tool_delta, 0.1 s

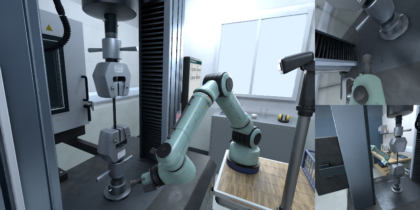R -87 397 509, -84 49 23, 49 52 70, 40. Camera 541, 0 20 98, 100 -2 0

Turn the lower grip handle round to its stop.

done
